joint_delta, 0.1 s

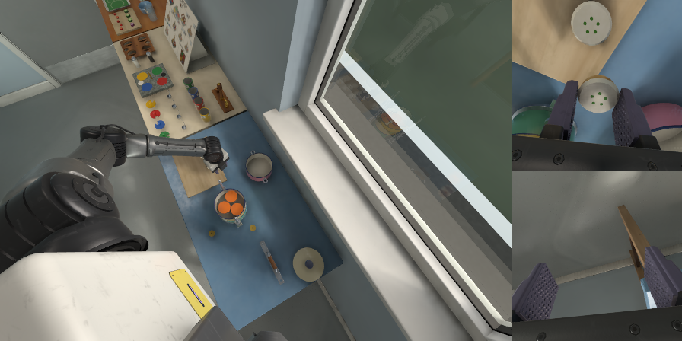R joints -36 29 -95 92 -41 -72 135, -289 -111 116, 0 0 -100, 42 91 0, 94. L joints 4 53 -45 89 47 -58 -60, 324 411 87, 0 0 -100, 100 1 0, 40. Torso joints 629. Base. Head 46 69. Camera 198 40 952, 25 26 -93, 72 -69 0

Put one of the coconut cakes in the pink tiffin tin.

R500500500500500500500500 L556433508454478446565499 B500500500
